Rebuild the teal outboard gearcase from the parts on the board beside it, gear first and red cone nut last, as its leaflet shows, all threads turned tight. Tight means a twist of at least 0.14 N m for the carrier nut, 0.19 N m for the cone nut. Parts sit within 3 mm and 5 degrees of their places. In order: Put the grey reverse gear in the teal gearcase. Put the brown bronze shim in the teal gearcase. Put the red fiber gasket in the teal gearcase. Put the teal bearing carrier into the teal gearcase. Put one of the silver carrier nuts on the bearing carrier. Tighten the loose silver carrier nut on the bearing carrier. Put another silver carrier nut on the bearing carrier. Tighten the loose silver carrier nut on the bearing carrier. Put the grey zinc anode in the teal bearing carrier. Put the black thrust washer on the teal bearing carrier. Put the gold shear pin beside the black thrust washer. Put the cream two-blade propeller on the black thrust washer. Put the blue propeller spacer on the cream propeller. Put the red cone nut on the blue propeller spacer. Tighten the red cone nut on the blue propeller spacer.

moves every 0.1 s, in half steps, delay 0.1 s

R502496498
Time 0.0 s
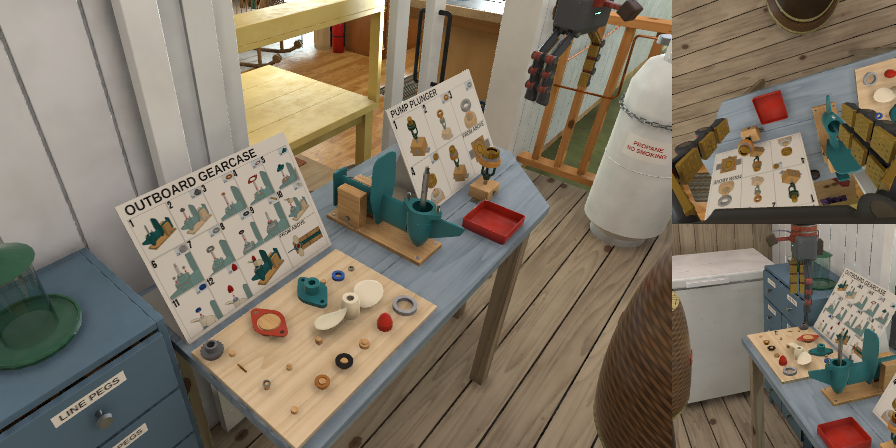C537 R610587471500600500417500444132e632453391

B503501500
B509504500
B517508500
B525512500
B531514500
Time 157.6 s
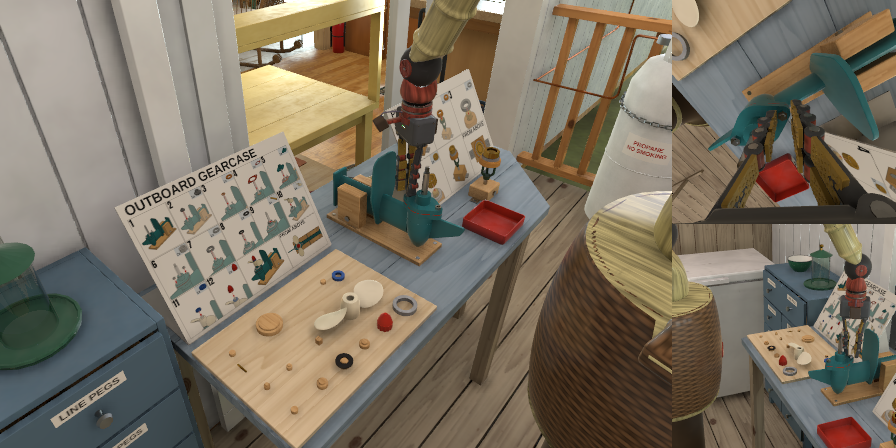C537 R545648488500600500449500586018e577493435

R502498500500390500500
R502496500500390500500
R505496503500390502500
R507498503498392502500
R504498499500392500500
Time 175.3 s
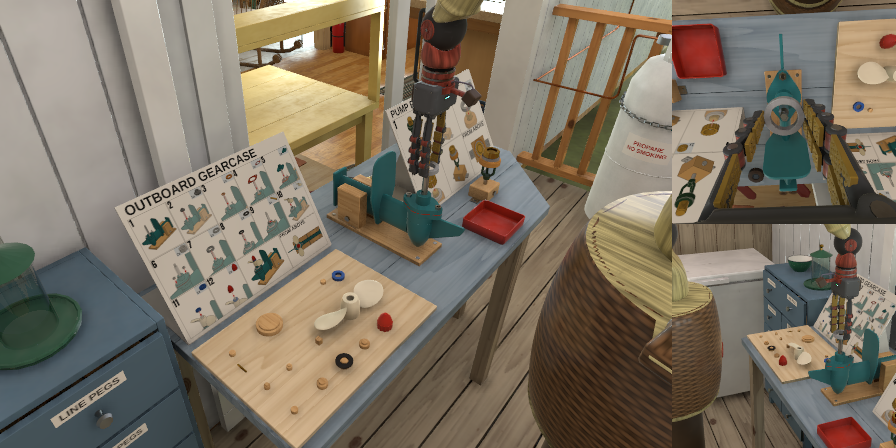C537 R552630481500600500432500426050e585477425

R502540500
R502552500500500500500
R502550500
R504542499
R503530497
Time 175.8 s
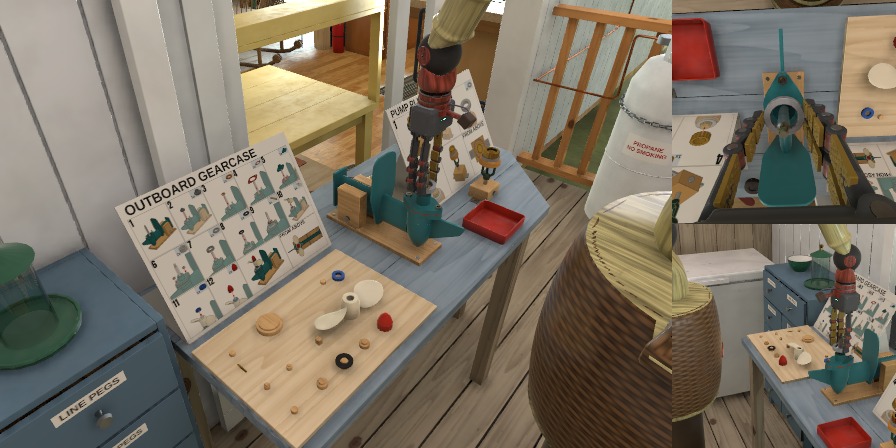C537 R552642481500600500433500426050e582485430

R503522497
R502516498
R502518500
R502518500
R502516500
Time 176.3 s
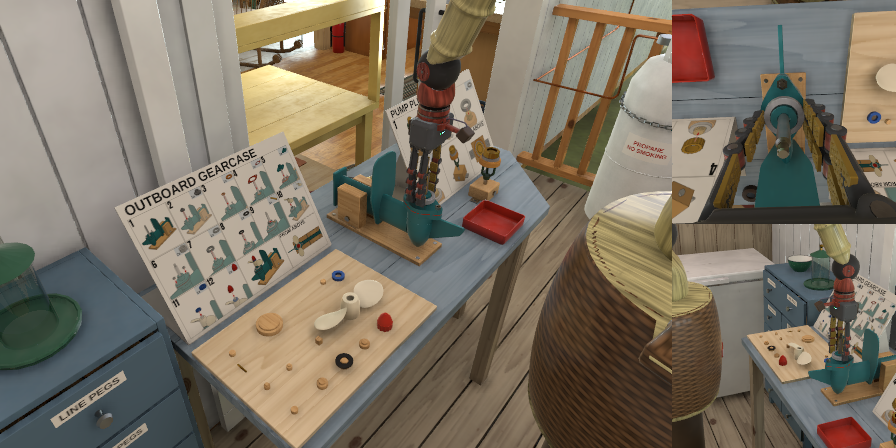C537 R552648481500600500433500426050e580490433

hold
R503502497
hold
hold
R503498497500500500510
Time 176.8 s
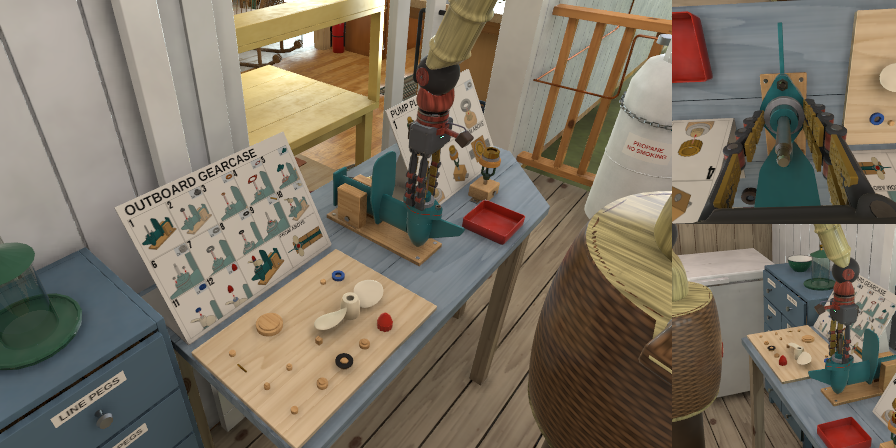C537 R552650481500600500433500426050e580490433

hold
hold
hold
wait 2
R502492500
R502470500
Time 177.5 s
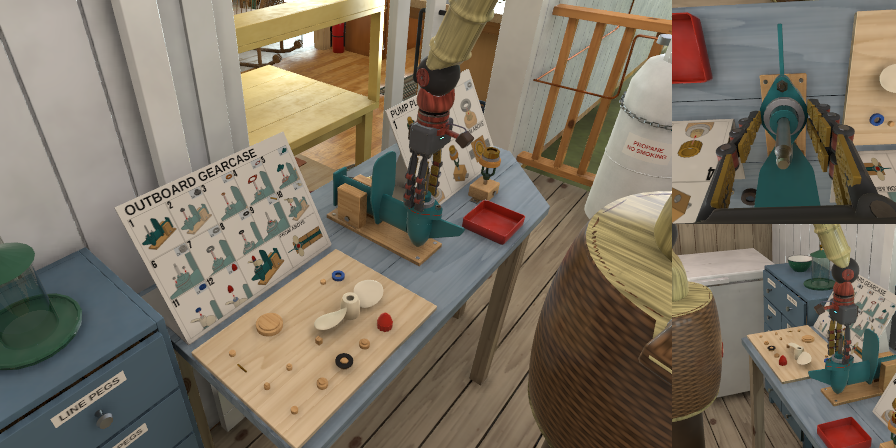C537 R553650480500600500433500426060e580490433

R502440500
R502410500
R502396498
R493394487500498500500
R485408468498494500500
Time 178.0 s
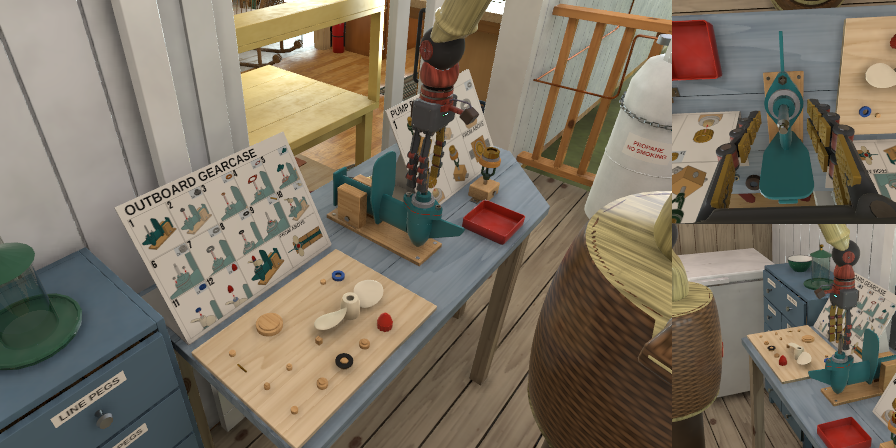C537 R553632480500600501433501426060e585476424

R469450439498486498500
R455494415500480498500
R450526402500478498500
R449536405498478500500
R453544406498478500500
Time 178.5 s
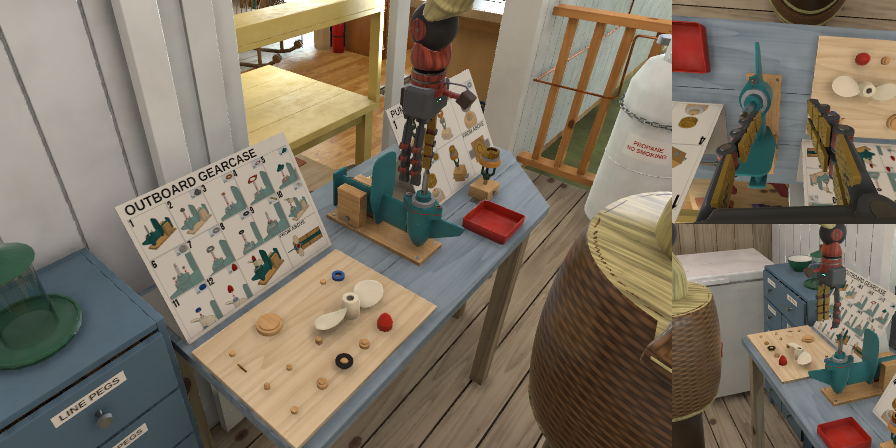C537 R542626462501600501444501417060e579472413

R456550411498480502500
R460554410498480502500
R458554411498478502500
R456552411498478502500
R454552412498478502500
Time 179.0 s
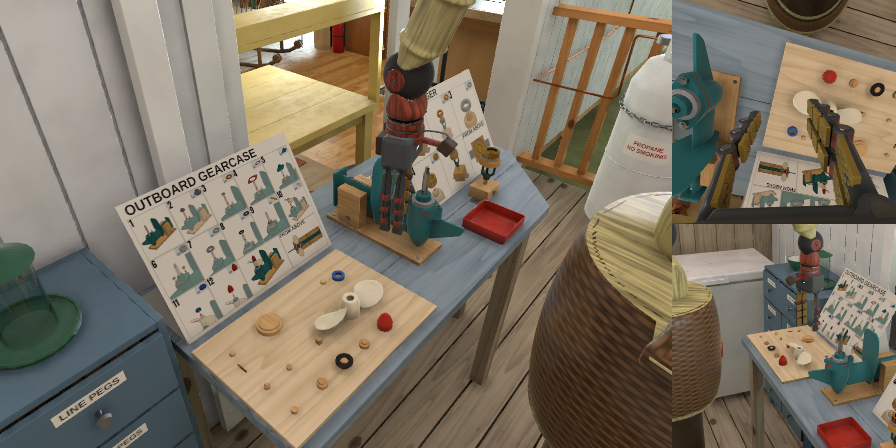C537 R530640439501600500461501408060e566479406

R456552411498478502500
R456554411500478502500
R457554413500480502500
R456554411498480502500
R457552413498478502500
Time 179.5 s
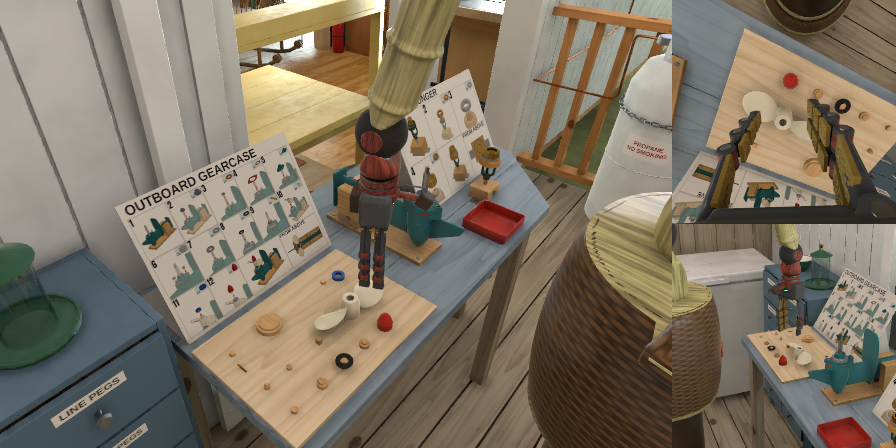C537 R518654417501600501478501402060e551489396

R457552413498478502500
R455554414498478502500
R460558419498480500500e439558456
R473564442498486502500e447566472
R485568470e455568491
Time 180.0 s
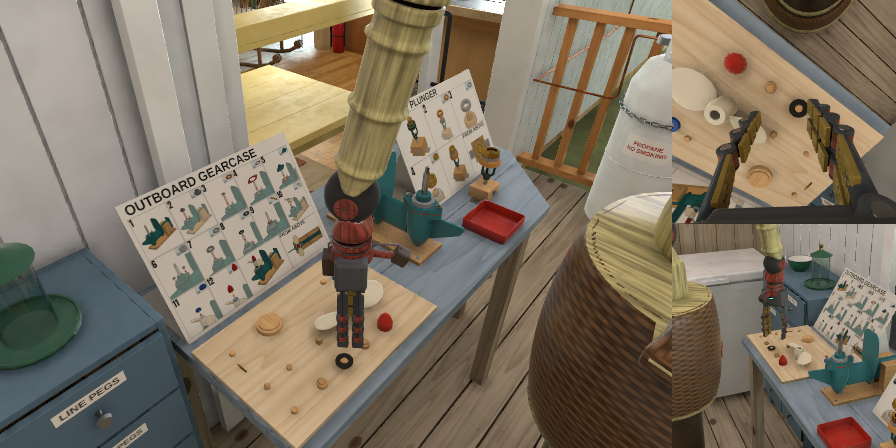C537 R507669395501600501497501400060e538502384

R498560490498498502500e470562502
R500542498
R504522499
hold
hold
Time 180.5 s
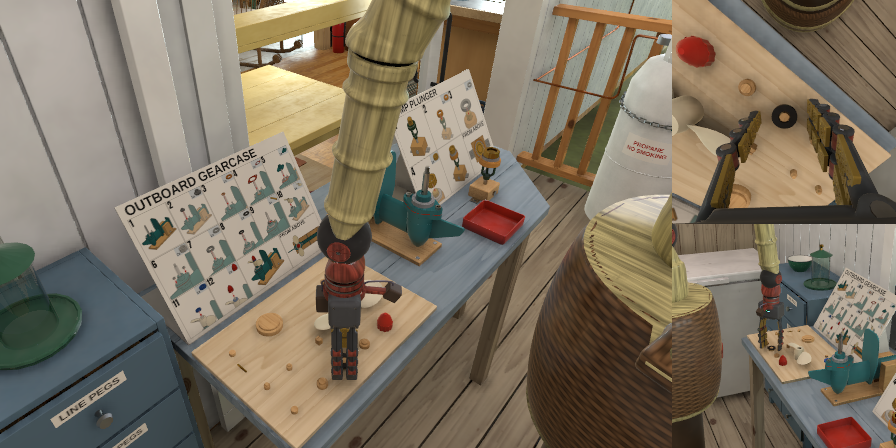C537 R505681393500600500498500400060e534511385

hold
R502496500500500500468
hold
hold
hold
hold
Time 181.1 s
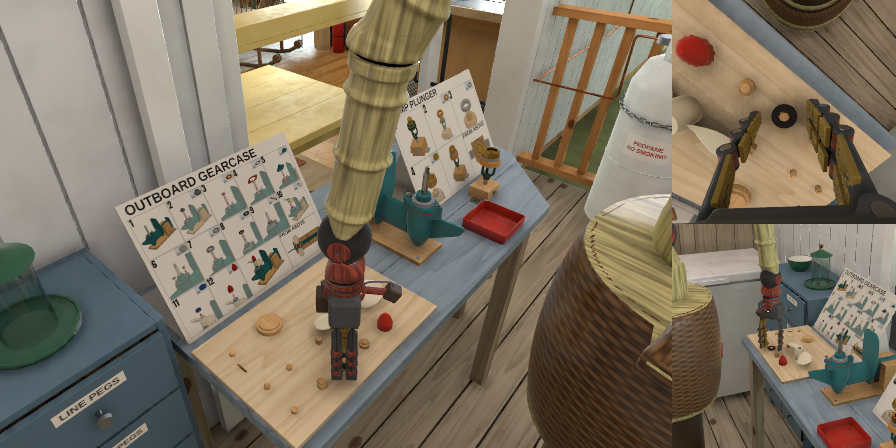C537 R505681393500600500498500400060e534511385

hold
hold
hold
hold
hold
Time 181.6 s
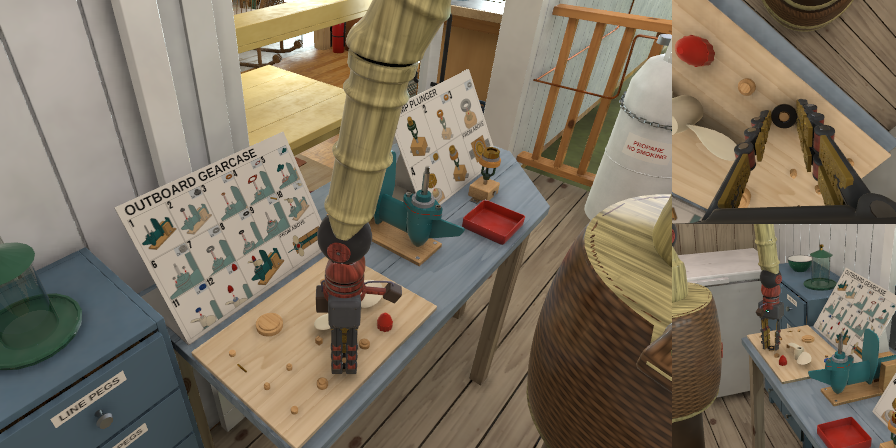C537 R505681393500600500498500400032e534511385

hold
R502498500500500500495
R502494500
R502472500
R505446505
R518430527
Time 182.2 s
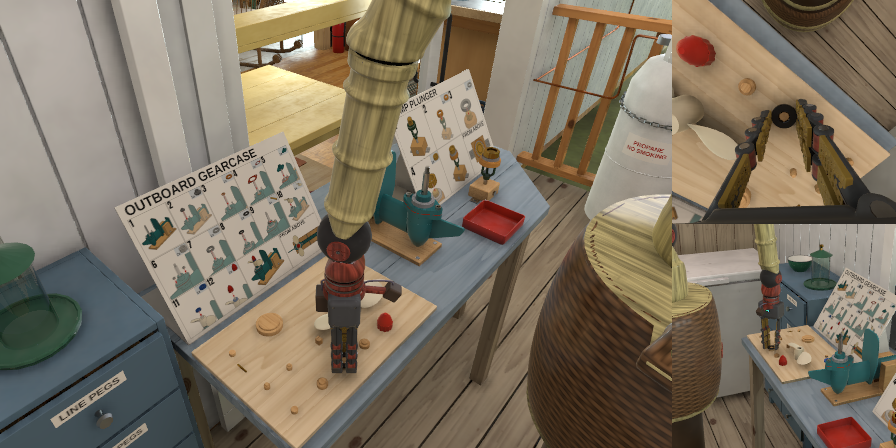C537 R505678393500600500498500400032e536506385

R534430552
R542436573
R544440583
R547442584
R546442582
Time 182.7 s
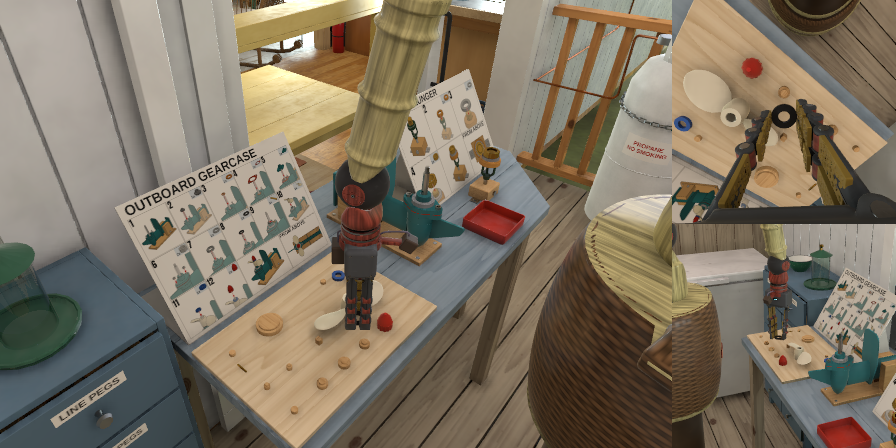C537 R514662409499600500498500400032e548492396

R548442582
R549442584
R549442584
R547442584
R547442584
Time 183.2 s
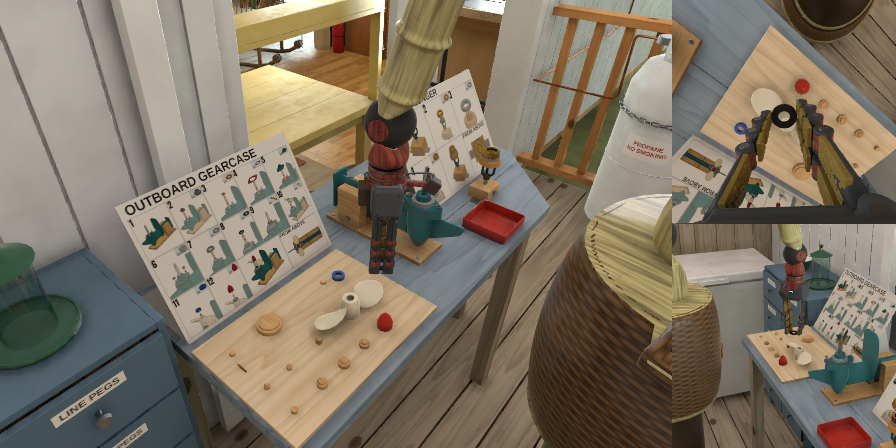C537 R526647430499600500498500400032e563481406

R547444584
R547442586
R547442586
R547442586
R547446586
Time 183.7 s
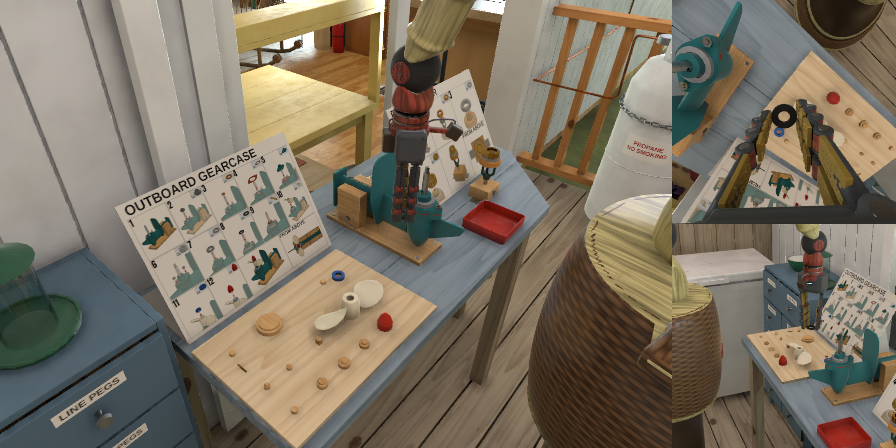C537 R537633452499600500498500400032e577474412

R549450588500500500500
R550458590
R549470586
R543480577
R530494555
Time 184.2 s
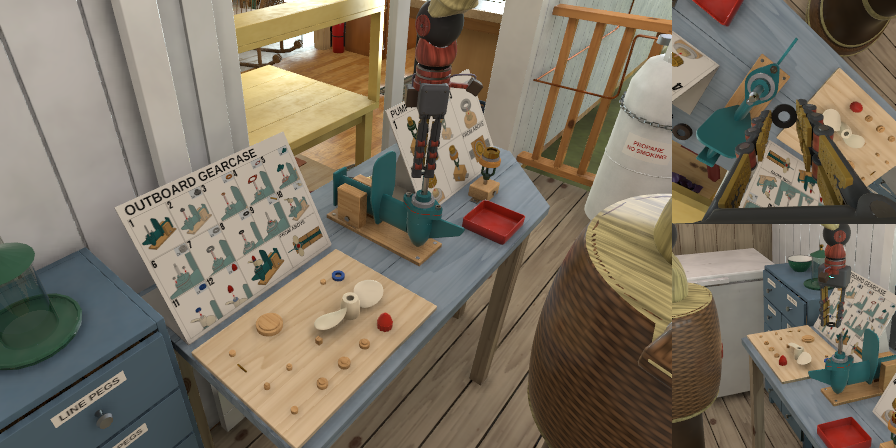C537 R550623474499600499498499400032e586472420

R519506533
R509506514
hold
hold
hold
